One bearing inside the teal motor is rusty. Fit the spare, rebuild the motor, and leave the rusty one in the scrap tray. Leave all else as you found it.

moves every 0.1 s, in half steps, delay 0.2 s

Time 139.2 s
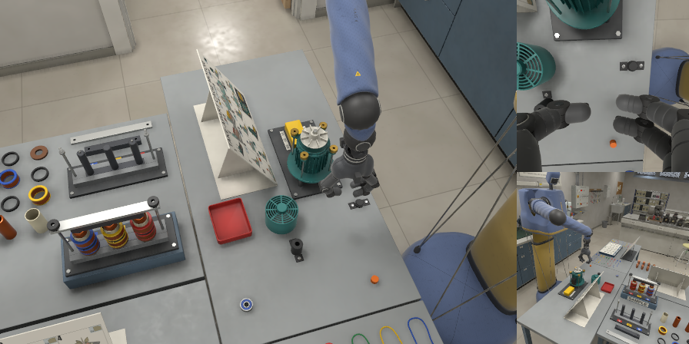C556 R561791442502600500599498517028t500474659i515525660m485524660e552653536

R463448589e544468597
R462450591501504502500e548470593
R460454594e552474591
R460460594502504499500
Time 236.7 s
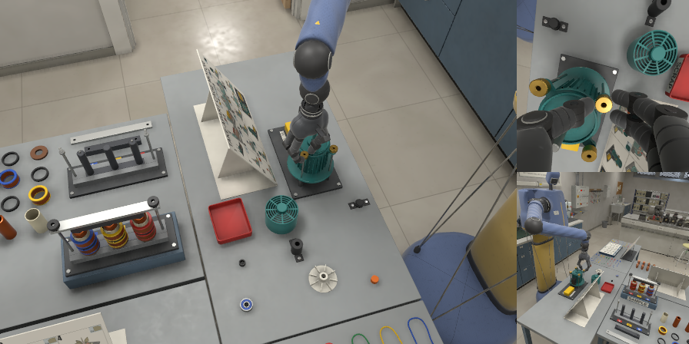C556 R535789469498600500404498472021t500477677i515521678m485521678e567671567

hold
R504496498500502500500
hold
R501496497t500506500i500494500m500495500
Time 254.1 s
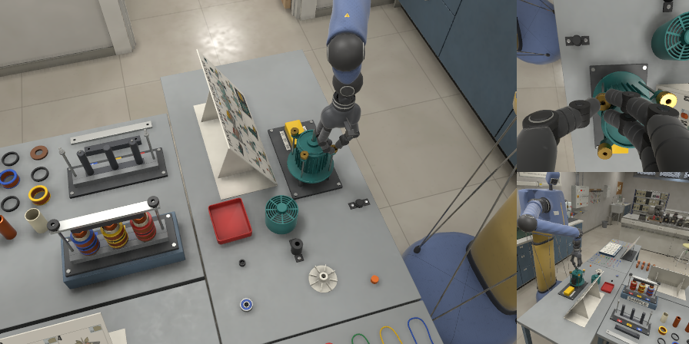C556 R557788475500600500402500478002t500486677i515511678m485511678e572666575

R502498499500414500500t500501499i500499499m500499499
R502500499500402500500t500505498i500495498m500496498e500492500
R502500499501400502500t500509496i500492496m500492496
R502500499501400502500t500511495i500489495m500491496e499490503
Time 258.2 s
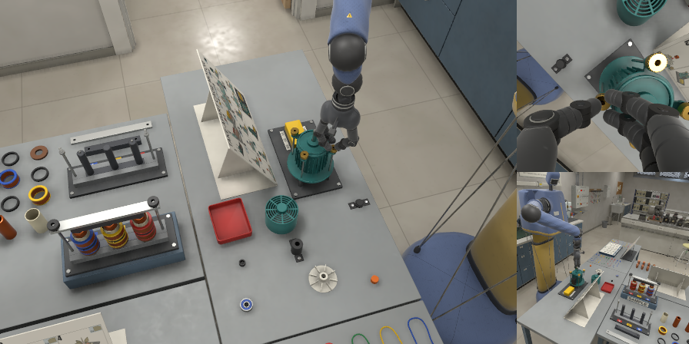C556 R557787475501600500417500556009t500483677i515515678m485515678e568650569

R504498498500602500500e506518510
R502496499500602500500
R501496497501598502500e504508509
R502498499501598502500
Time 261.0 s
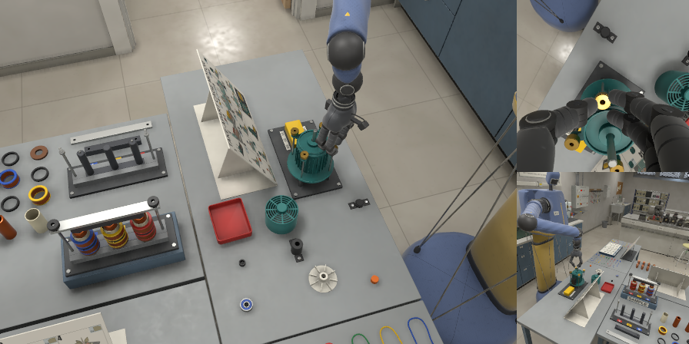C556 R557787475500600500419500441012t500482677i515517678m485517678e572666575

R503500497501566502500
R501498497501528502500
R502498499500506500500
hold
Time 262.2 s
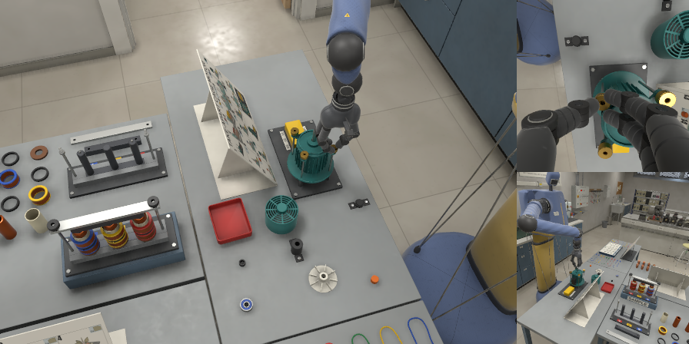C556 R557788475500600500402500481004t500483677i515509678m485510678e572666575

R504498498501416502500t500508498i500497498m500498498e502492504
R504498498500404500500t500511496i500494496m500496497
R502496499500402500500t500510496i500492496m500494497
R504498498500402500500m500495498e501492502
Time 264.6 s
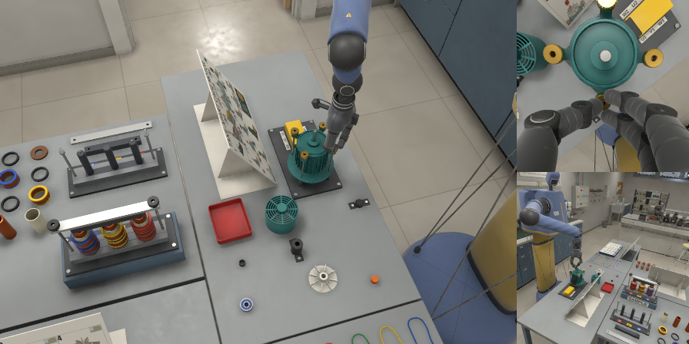C556 R558787475500600500535500594000t500488675i515511678m485508677e570655571

R499498498498400501500
R499498498499400503500e501490497
R499498498501400502500
R498498496500400500500e498488496
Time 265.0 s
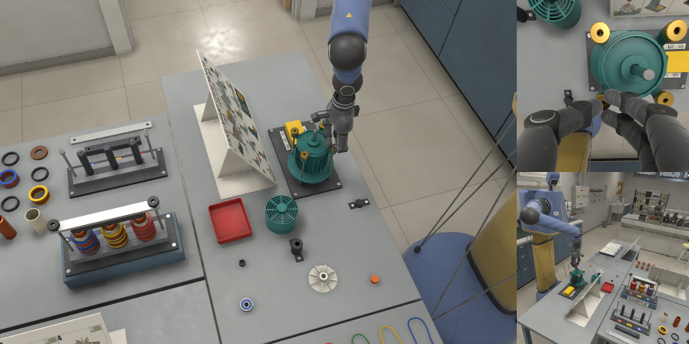C556 R557787475500600500465500594000t500488675i515510678m485508677e569653570

R500498496500402500500
R501498497498400501500
R501498497498426501500e503492501
R501498497500464500500
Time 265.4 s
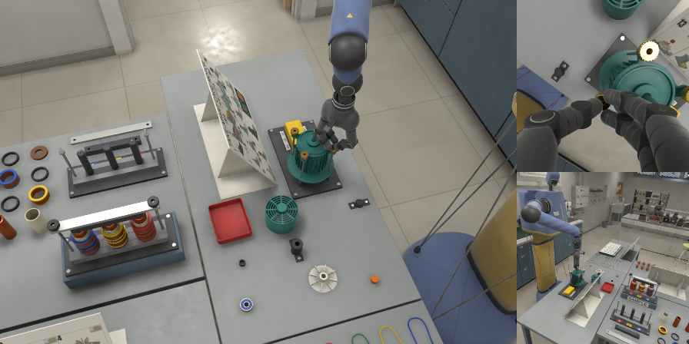C556 R557787475500600500411500546000t500488675i515510678m485508677e569650569

hold
hold
hold
R503496497499504503500t500506497i500494497m500497498
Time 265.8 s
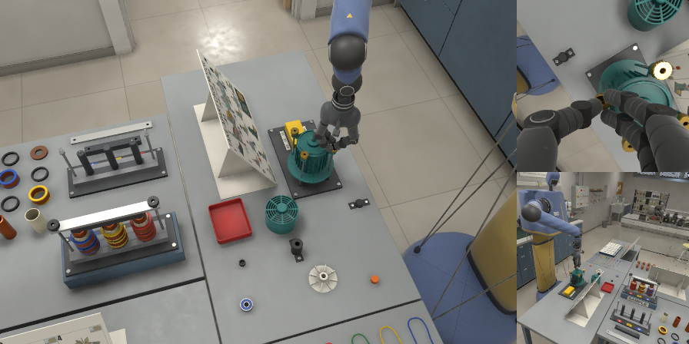C556 R557787475501600500405500531000t500488675i515510678m485508677e568649568

R503496497499508503500t500501500i500499499m500502500
R503494497500522500500t500495501i500505500m500507501
R501494497500538500500t500494501i500507500m500509501
R503496497500564500500t500494501m500508501
R504496498500586500500t500497501m500504501e505512507
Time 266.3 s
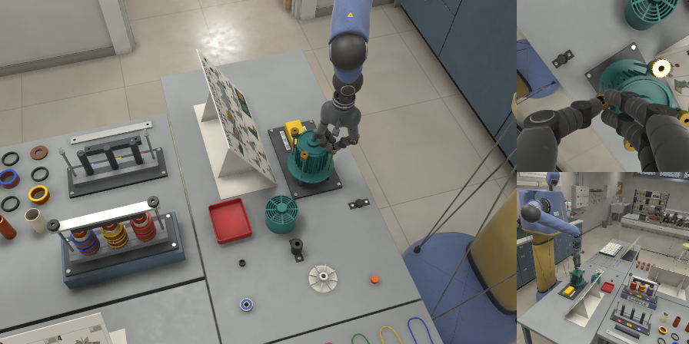C556 R557787475500600500409500541003t500486676i515512677m485511677e569649569

R504496498501598502500
R502496499501600502500
R504498498500600500500e505514511
R504498498500600500500
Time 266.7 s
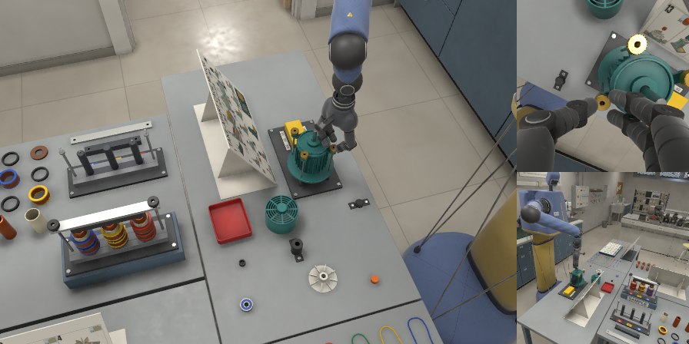C556 R557787475500600500450500586013t500482677i515517678m485517678e569652570

R501498497500600500500
R502500499502600499500e504518505
R501496497500598500500
R503496497501598502500e504512505
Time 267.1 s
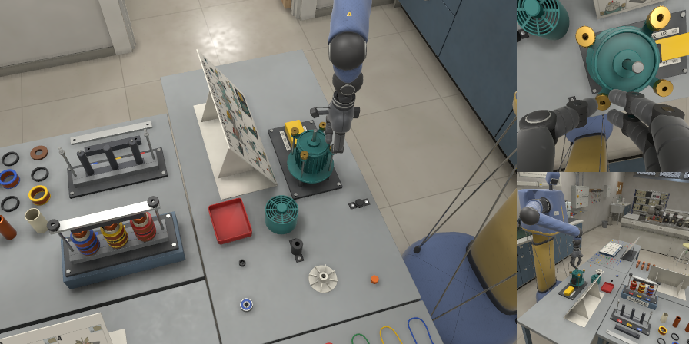C556 R557787475500600500520500598013t500482677i515517678m485517678e570654571

R504496498501600502500
R504498498502600499500e502510504
R504498498500598500500
R501496497500600500500
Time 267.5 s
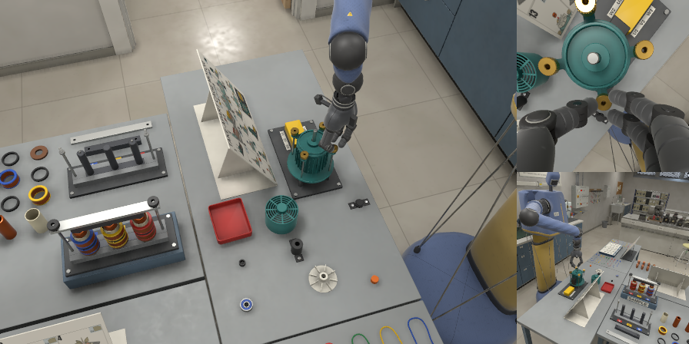C556 R557787475500600500580500560013t500482677i515517678m485517678e570657572

R504500498500602500500e504514505
R502496499500600500500
R502496499502598499500
R504498498502600499500
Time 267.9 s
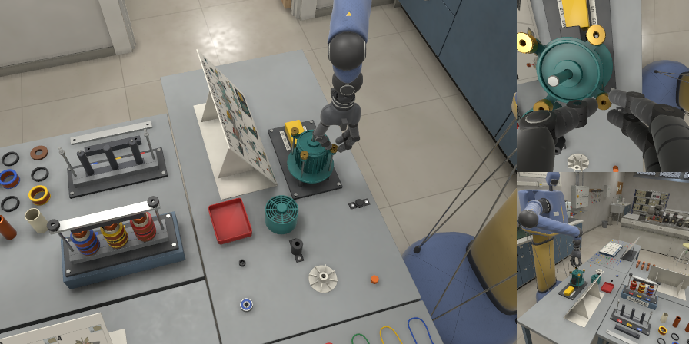C556 R557787475500600500600500493013t500482677i515517678m485517678e571659573

R503498497501600502500
R502498499501598502500e504504505
R502496499500600500500
R503496497500600500500e504504505
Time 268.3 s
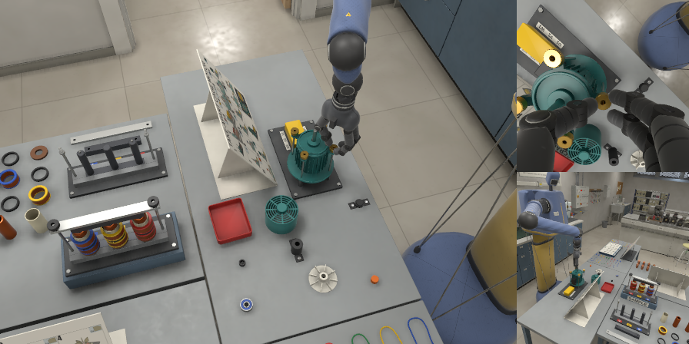C556 R557787475500600500570500428013t500482677i515517678m485517678e571661574

R504498498500598500500
R502498499500598500500
R504500500500600500500e505512507
R501496497500600500500
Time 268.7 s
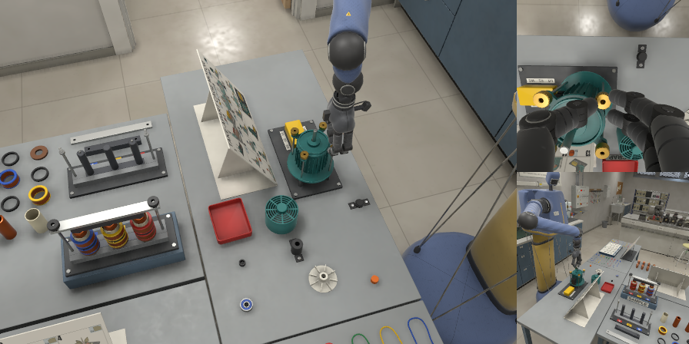C556 R557787475500600500505500400013t500482677i515517678m485517678e572663574

R503496497500600500500
R504498498500600500500e505510507
R504500498502600499500
R501498497500600500500
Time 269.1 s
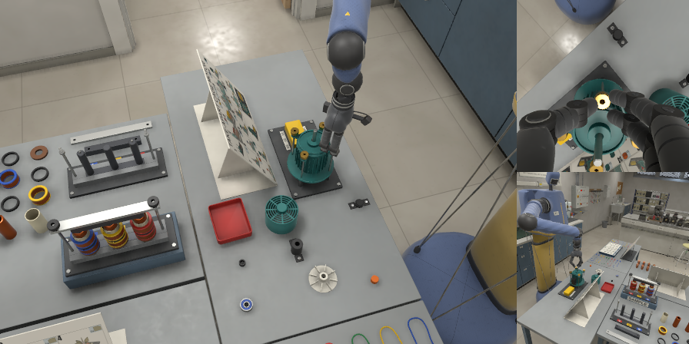C556 R557787475500600500437500422013t500482677i515517678m485517678e572664575

R502500499500596500500
R502500499501568502500
Re499496498
hold
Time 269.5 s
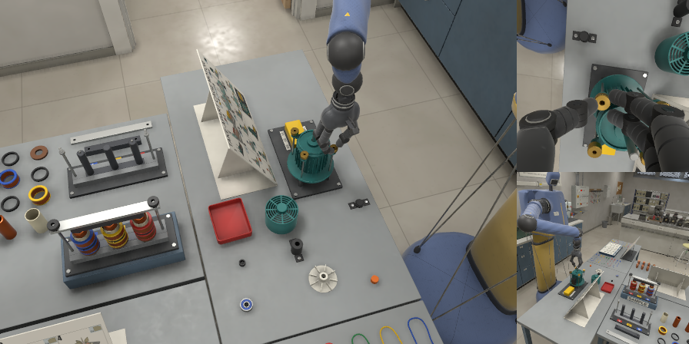C556 R557787475500600500402500480013t500482677i515517678m485517678e572667575

R504496498500500500500
hold
Rt500503500i500498500m500497500
Rt500506500i500495500m500494500
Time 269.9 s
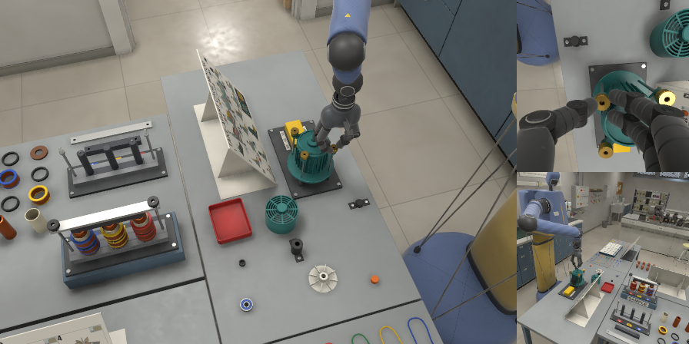C556 R557787475500600500401500486013t500482677i515517678m485517678e572666575

hold
R503498497500498500500t500500499i500495500m500494499
R501498497500494500500t500498499i500495500m500494499
R501498497500482500500i500495500m500495500
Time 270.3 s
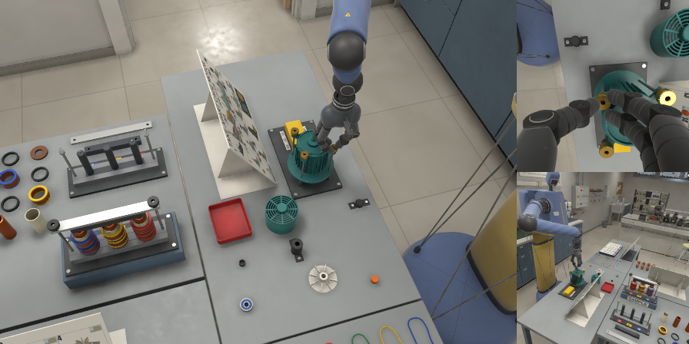C556 R557787475500600500401500486004t500485677i515513678m485512678e572666575

R501498497500468500500t500500501i500498500m500499500
R504498498500442500500t500504499i500499499m500499499
R504498498500418500500t500507498i500498498m500497498e501494502
R504498498500404500500t500510496i500494497m500494497
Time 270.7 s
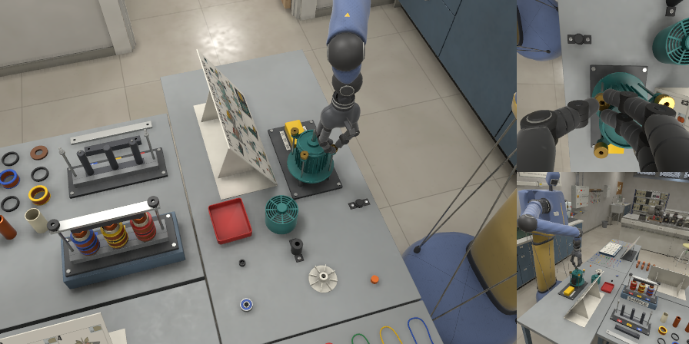C556 R557787475500600500405500469002t500484677i515509678m485508678e572666575

R504496498500400500500t500510496i500492497m500493497
R504498498500400500500e501492502
R504498498500400500500m500493497
R504498498500400500500
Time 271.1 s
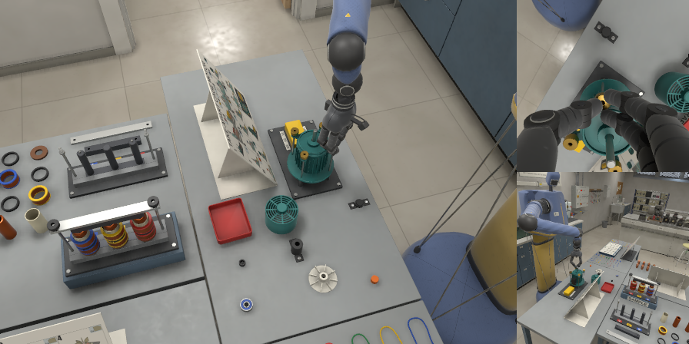C556 R557787475500600500447500415000t500488675i515510678m485508678e571664574

R504498498500400500500e501492502
R504498498500402500500
R502498499500400500500
R503498501500400500500e501492502
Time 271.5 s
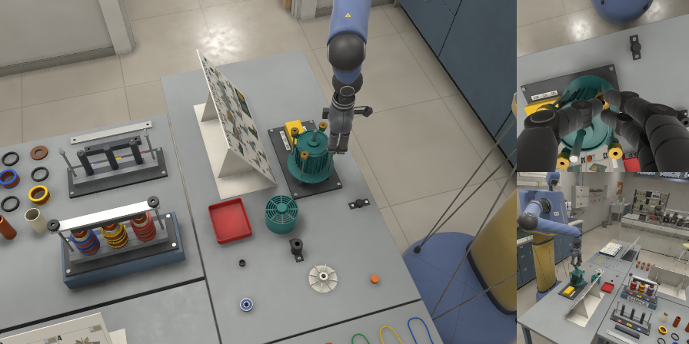C556 R557787475500600500516500401000t500488675i515510678m485508678e571662573

R503498501500400500500
R502498499500402500500
R502498499500400500500e503494501
R503498501500400500500
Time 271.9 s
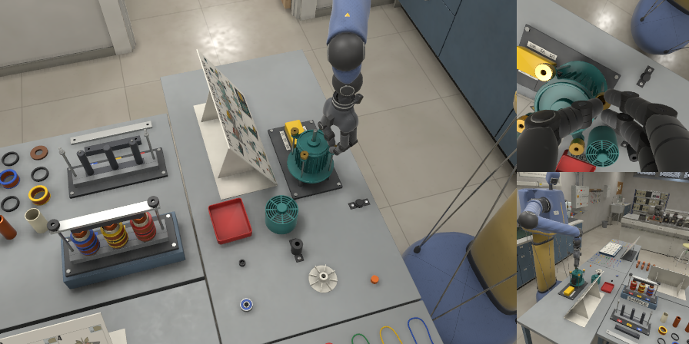C556 R557787475500600500577500437000t500489675i515511678m485508678e571660573

R503498501501402502500e501488502
R502498499500400500500
R500498500500400500500
R500498500500402500500e503494503
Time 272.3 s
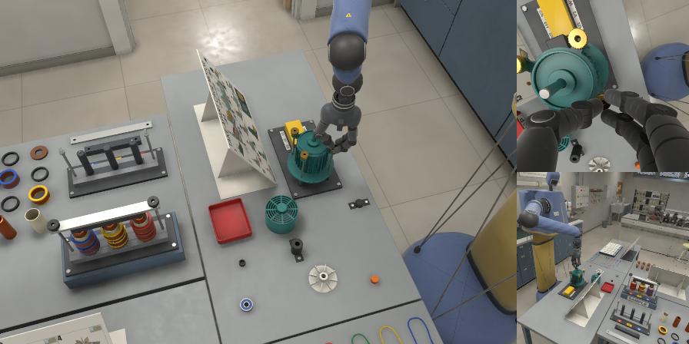C556 R557787475500600500600500504000t500489675i515511678m485508678e570658572

R500498500499400503500
R500498500501400502500e501490502
R500498500500400500500
R499498498500400500500e498490496
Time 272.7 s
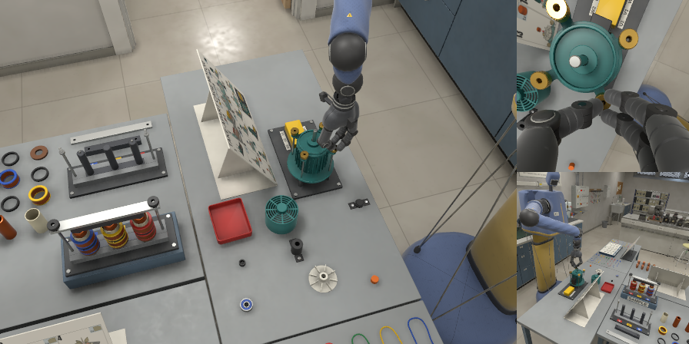C556 R558787475500600500572500569000t500489675i515511678m485508678e570656572

R500498500500400500500
R499498498499400503500e500488496
R499498498499400503500
R499498498500400500500
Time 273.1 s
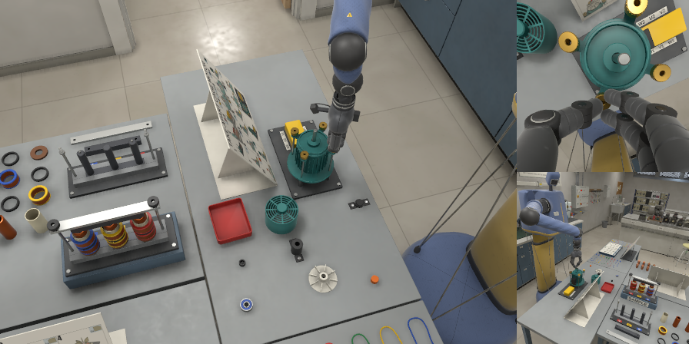C556 R558787475501600500508500600000t500489675i515511678m485508678e569653570

R499498498500402500500e498490496
R501498497500402500500
R500498496498402501500
R501498497498400501500e501492497
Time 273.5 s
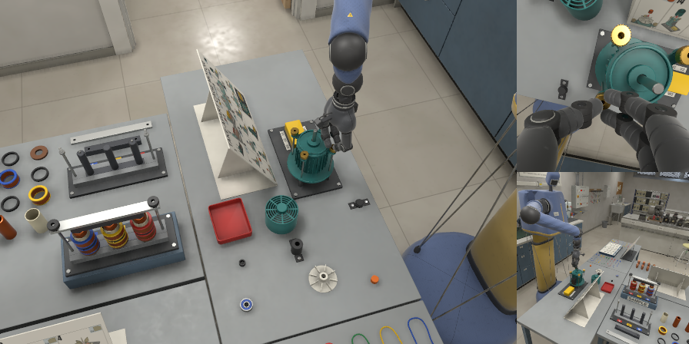C556 R557787475500600500441500580000t500488675i515510678m485508678e569651569

R501498497498424501500
R502498495501462502500
hold
hold
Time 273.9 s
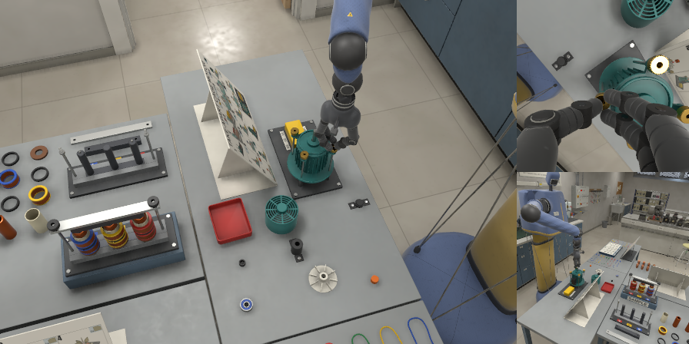C556 R557787475500600500405500532000t500488675i515510678m485507678e569649568

R503498497500504500500t500507497m500494497
R503496497500508500500t500502498i500497497m500499498
R503496497500522500500t500495500i500505499m500508500
R503496497498538501500t500490502i500510500m500513501
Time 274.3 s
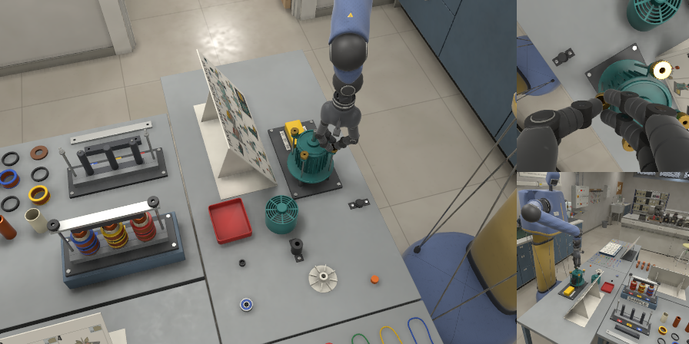C556 R557787475500600500405500532000t500488675i515510678m485508678e568649568

R503498497501564502500t500489502i500511501m500514501
R504504498501588502500m500508501e502514506
R501504497500598500500t500497500i500503500m500503500
R502502499500600500500
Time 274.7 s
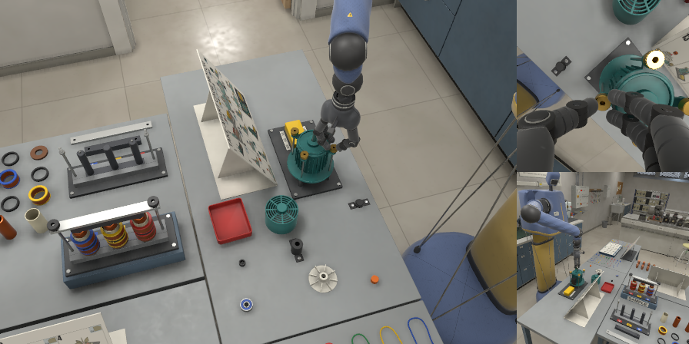C556 R557787475500600500422500563018t500479677i515519678m485520678e569651569

R502498499501600502500e504512509
R504498498501600502500
R503496497500600500500
R504498498502600499500e504514509
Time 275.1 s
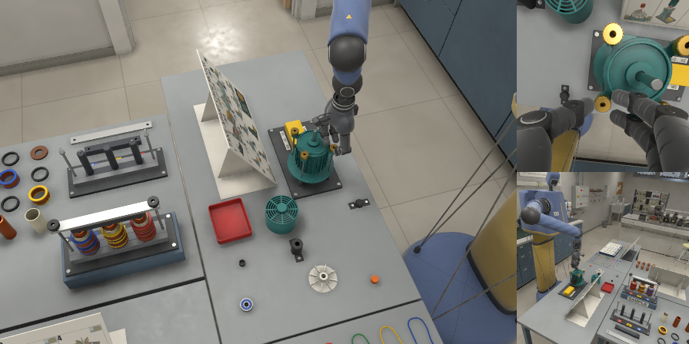C556 R557788475500600500483500599021t500477676i515521678m485521678e569653570

R501496497502598499500
R500498496503600501500
R502498499501600502500e506512509
R502498499500600500500
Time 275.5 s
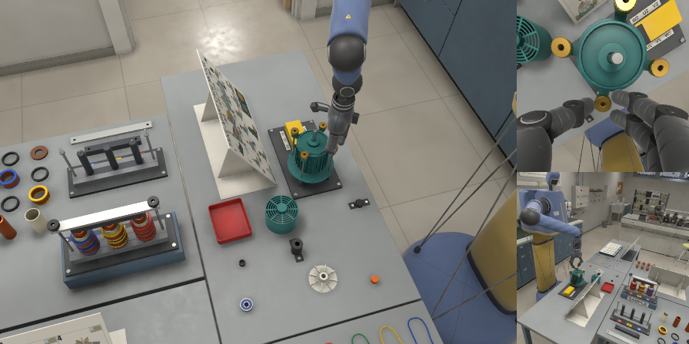C556 R557788475501600500553499585021t500477676i515521678m485521678e569656571

R502496499500600500500
R502498499502600499500e505514507
R502498499500598500500
R502496499500600500500e506510510
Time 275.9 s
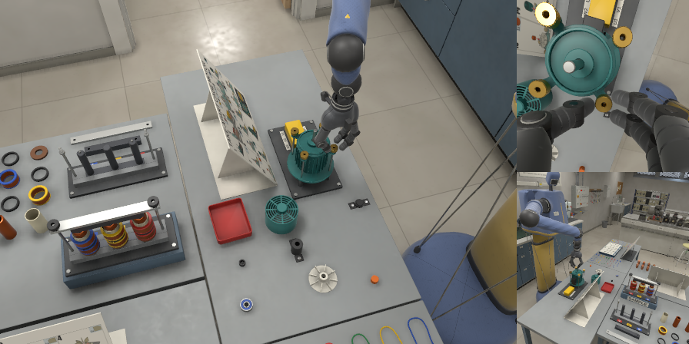C556 R557788475501600500596499528021t500477676i515521678m485521678e570658572

R502494499500598500500
R504498498502600499500
R504502500502600499500
R502496499500600500500
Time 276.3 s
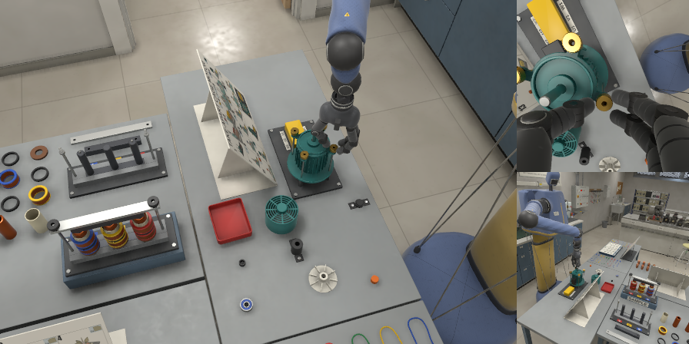C556 R557788475501600499591499458021t500477676i515521678m485521678e571661573

R504498498500598500500
R504498500500600500500
R504496498500600500500
R506498500500600500500e502496506
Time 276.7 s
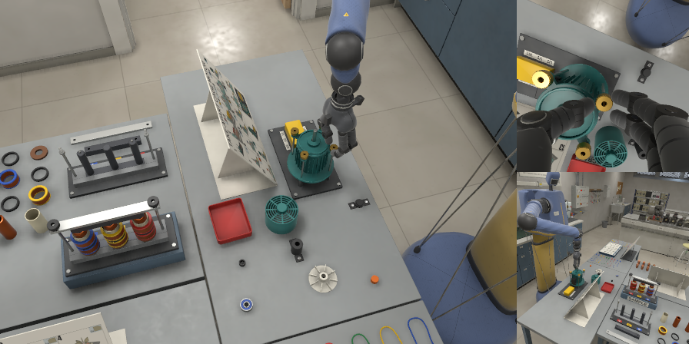C556 R557788475501600499540499409021t500477676i515521678m485521678e572665575

R504496498501598502500
R503496497501596502500
R504498498500596500500e506510509
R506500498500596500500
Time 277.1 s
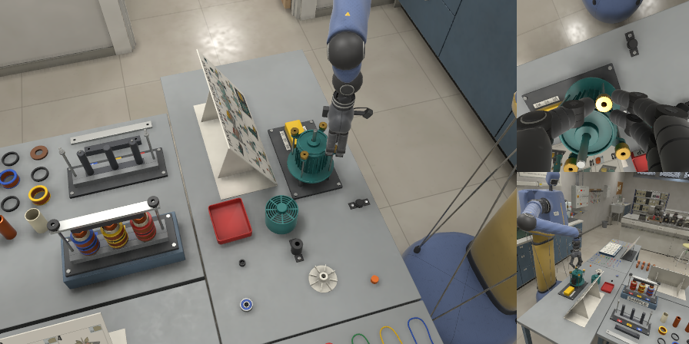C556 R557788475499600499470498405021t500477676i515521678m485521678e573665576

R504500498500596500500
R506502498500596500500e503512501
R503502497501596502500
R503500497501574502500
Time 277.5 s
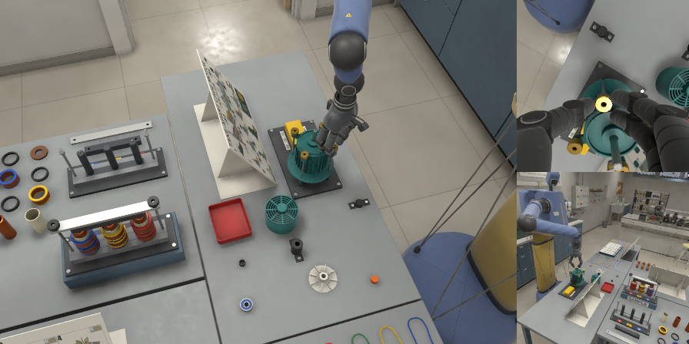C556 R558789475499600499416498446021t500477676i515521678m485521678e573667576

R504500498500540500500
hold
hold
Rt500504500i500496500m500496500
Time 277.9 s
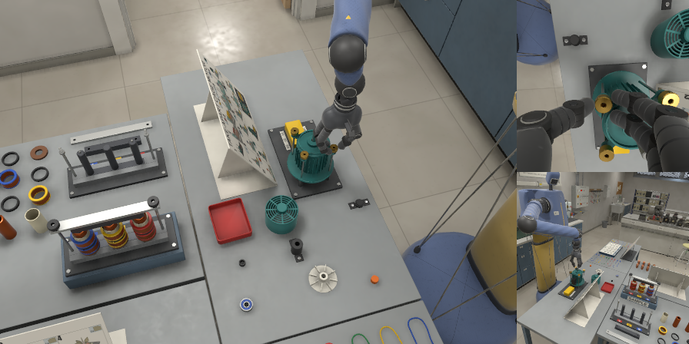C556 R558789475498600500401498486021t500477676i515521678m485521678e573668576

Ri500495500m500495500
R503498497501496502500t500505500m500495500
R503498497501492502500t500499500i500495500m500495500
R501496497500480500500i500495500m500495500
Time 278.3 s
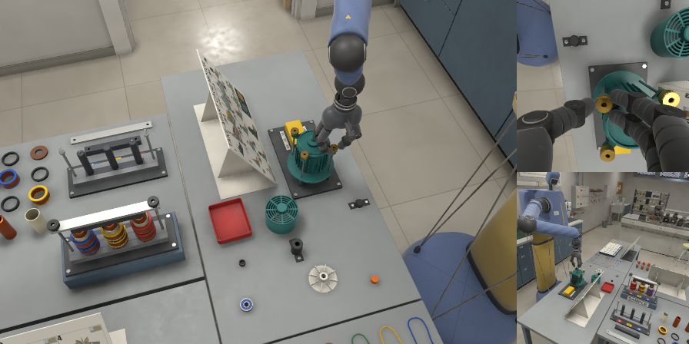C556 R558789475498600500401498486015t500480677i515518678m485518678e572668575

R502496499500464500500t500503499i500499499m500499499
R503498501500438500500t500509497i500497498m500497498
R503498501500416500500t500513495i500494497m500495497e506492510
R502498499500406500500t500513495i500492497m500493497
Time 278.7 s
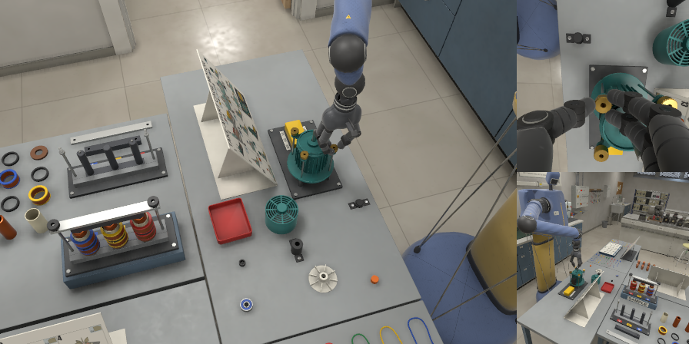C556 R558789475498600500406498467013t500479677i515516678m485515678e573668576

R499496498500406500500
R499498498500404500500t500511496i500492497e504496505
R499498498500404500500
R499498498500404500500e500488504
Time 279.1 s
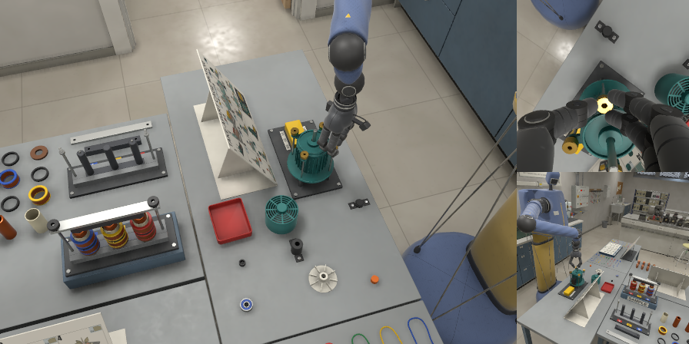C556 R558789475499600498447498415010t500482676i515515678m485514677e573667576

R501498497500404500500
R501498497500402500500
R499498498500400500500e498490501
R501500497500400500500t500505498i500496498m500499500
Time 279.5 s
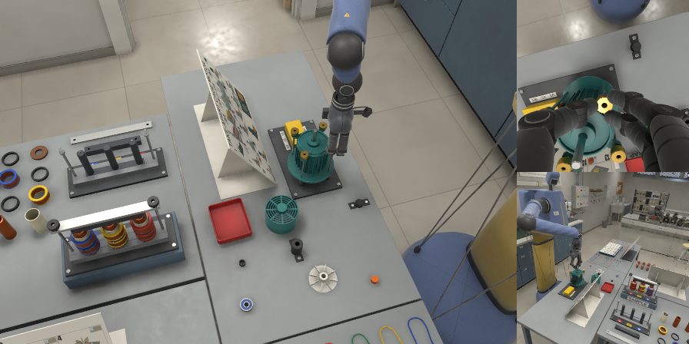C556 R557789475500600498514498401009t500483676i515515677m485513677e573665576

R500500496500400500500t500503499i500497499m500501500e496492495
R501500497500402500500
R503500497500400500500e496490495
R503500497500398500500t500502500
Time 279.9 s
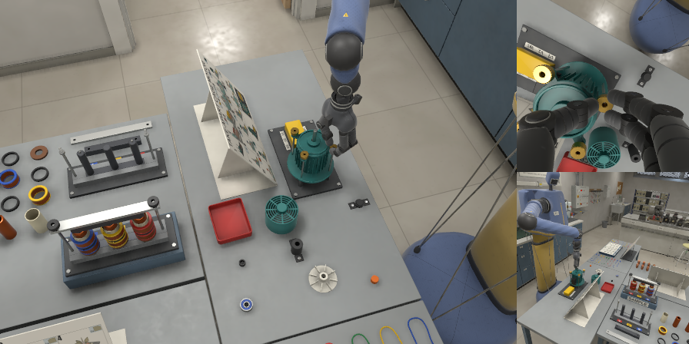C556 R557789475501600499576498435009t500483675i515515677m485513677e572662574

R503500497500400500500m500499501e494490491
R503502497500400500500
R503500497500400500500e494488490
R503502497500400500500
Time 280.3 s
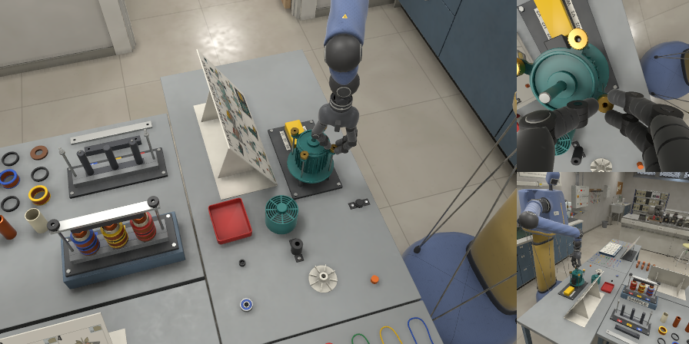C556 R557789475502600500600498502009t500483676i515516677m485514677e570660572

R504502498500400500500
R504502498500400500500e496490495
R504502498500400500500
R504502498501400502500
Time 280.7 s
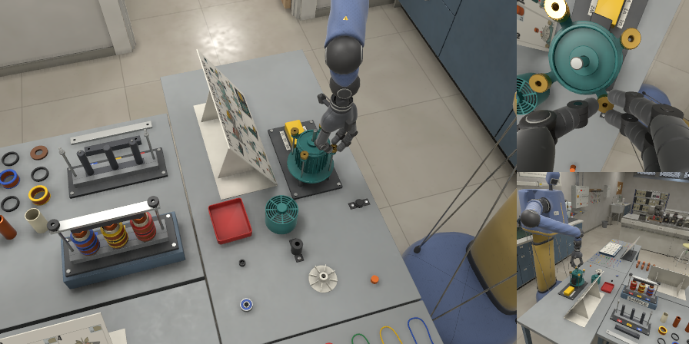C556 R557788474502600501574498568009t500483676i515515677m485513677e569657570

R506502500501402502500e500492500
R504502500500400500500
R504502500500400500500t500503499
R504502498500400500500e502490504
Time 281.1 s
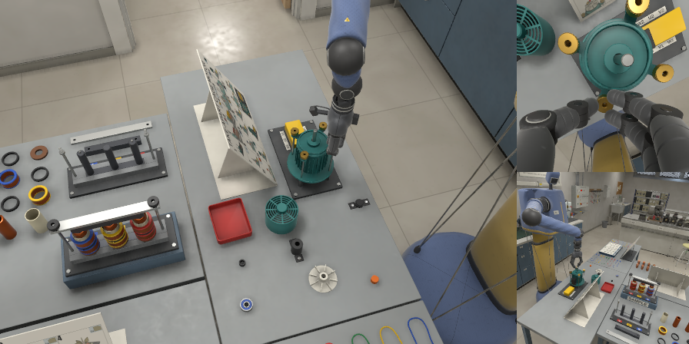C556 R557788474500600502510498599009t500483676i515515677m485514677e568654568

R504502500500400500500
R504502500500402500500
R503502501500402500500e503496503
R503502501500400500500
